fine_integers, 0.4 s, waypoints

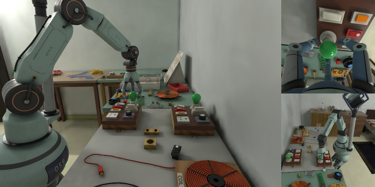R 324 382 117, 0 0 -100, -92 39 0, 57, tips 0 -37 147, 32 18 146, -32 18 147. Base. Camera 498 -531 416, -13 95 -29, 99 12 -5
32413,38218,11704,-17383,26148,51,5742,0,-3689,14662,3173,1841,14641,-3181,1802,14656,0,0,0

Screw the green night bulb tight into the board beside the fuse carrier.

32348,38217,11739,-26697,16573,60,5807,0,-3751,14660,3225,1798,14634,-3210,1821,14649,-39,3,2
